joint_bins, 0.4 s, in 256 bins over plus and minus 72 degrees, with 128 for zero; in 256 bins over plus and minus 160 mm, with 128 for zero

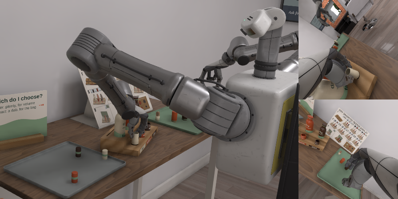R joints 59 127 -70 138 80 -36 41, 446 -503 1051, 0 0 -100, 100 1 0, 37, tips 14 24 134, 26 77 136, 7 78 136, -11 44 71. L joints 105 37 -119 113 50 -5 30, 557 -87 911, 21 -9 -97, 13 99 -7, 20, tips 16 -34 134, 26 -70 135, 7 -69 135, -11 -47 60. Torso joints 680. Base. Camera -295 1131 1497, 52 -80 -28, -82 -56 7

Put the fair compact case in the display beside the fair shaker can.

128 128 128 128 128 128 128 92 128 128 128 128 128 128 128 128 128 128 128 128 123 127 130 126 126 126 127 12 128 128 128 128 128 128 128 128 128 128 128 128 128 128 128 128
